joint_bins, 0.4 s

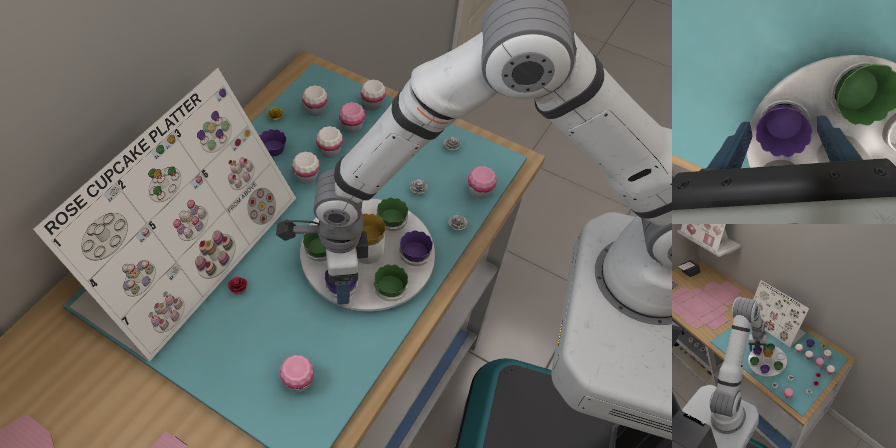R joints -12 39 111 -1 30 -11, 545 105 49, -1 -1 -100, 41 -91 0, 73. Torso joints 580. Camera 325 736 1096, 20 -56 -80, -95 -32 -1

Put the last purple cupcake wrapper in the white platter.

128 122 127 128 134 127 170 128
